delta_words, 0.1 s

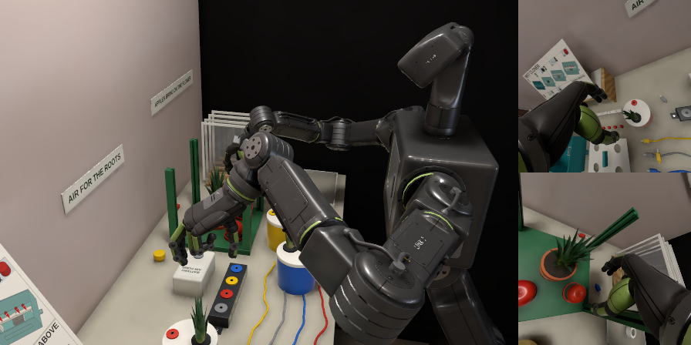R -45 662 1330, 14 99 6, -78 7 62, 69, tips 15 5 124, 24 89 126, 6 89 125, -10 41 66, -21 39 59. L -82 507 687, 1 100 -1, 99 -1 15, 73, tips 15 -3 124, 24 -91 125, 6 -91 125, -10 -40 66, -22 -40 59. Base. Camera 835, 1 44 90, 100 -2 0

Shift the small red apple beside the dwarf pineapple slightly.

R right 10 down 31 near 3 cw 5 tipright 1 close 1t500500500m500500500r500500500l500500500 L right 0 open 1t500500500i500500500m500500500r500500499l500500500 B500500500
